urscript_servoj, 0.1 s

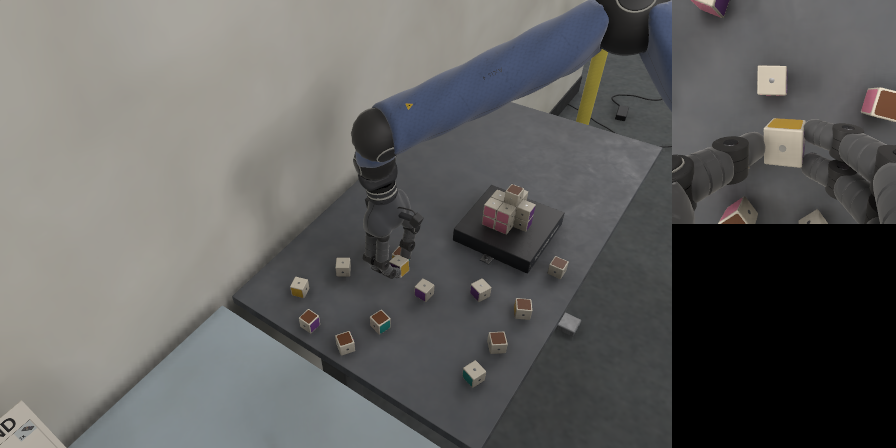R joints 115 11 -123 87 -71 32 64, 802 -18 91, -14 -7 -99, -12 99 -6, 28, tips 0 -26 176, 15 24 178, -15 25 178. Torso joints 575. Base. Camera 199 557 1013, 59 -41 -70, -64 -77 -8
servoj([2.0048, 0.1883, -2.1523, 1.5117, -1.2309, 0.5650, 1.1252])
rq_move(208)
set_thumb([0.000, -0.026, 0.176])
set_index([0.015, 0.024, 0.178])
set_middle([-0.015, 0.025, 0.178])
set_torso([0.575])
set_base([0.000, 0.000, 0.0000])

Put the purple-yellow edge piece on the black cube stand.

servoj([2.0356, 0.2688, -2.1621, 1.5096, -1.1835, 0.7341, 0.8308])
rq_move(233)
set_thumb([0.000, -0.019, 0.174])
set_index([0.015, 0.018, 0.176])
set_middle([-0.015, 0.020, 0.176])
set_base([0.000, 0.000, 0.0006])
